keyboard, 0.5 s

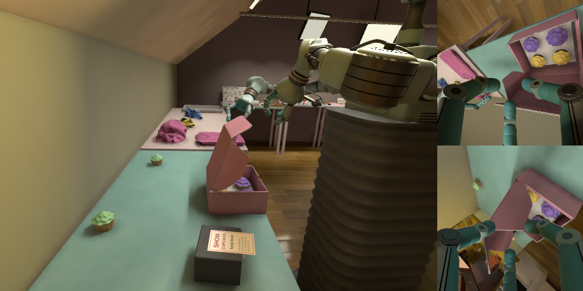R 83 208 1003, -41 67 -62, 90 40 -18, 48, tips 0 -32 147, 28 16 147, -28 16 147. L 204 138 802, -23 83 50, 9 53 -84, 33, tips 0 27 145, 21 -12 144, -19 -11 144. Base. Camera 480, 1 30 95, 100 -4 0

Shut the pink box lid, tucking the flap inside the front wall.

R> a4 f5 s11 x1 L> a37 f38 s91 i9 q17 j1 z15 thumb 0 2 1 index 2 -1 2 middle -4 -3 1
